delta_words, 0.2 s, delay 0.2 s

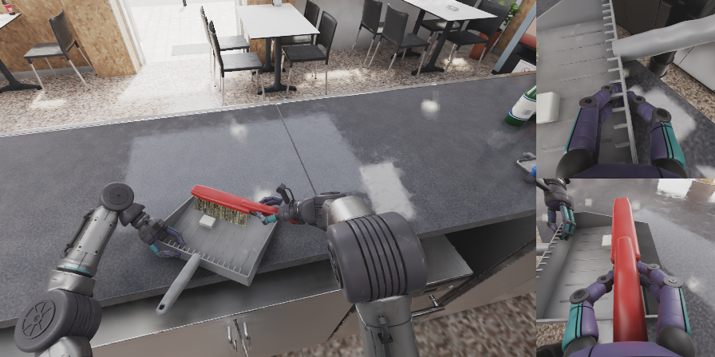R -17 491 357, -81 47 34, 38 -1 93, 16, tips 0 -13 95, 8 14 96, -8 14 96. L -201 537 276, 68 66 -34, -55 14 -83, 0, tips 0 4 95, 8 -6 96, -8 -2 96. Camera 570, 0 73 68, 100 0 0

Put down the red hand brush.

R right 29 up 5 away 73 tipaway 0 close 15t500530479i500472483m500474486 L right 0 tipaway 0t500471473i500529476m500519488
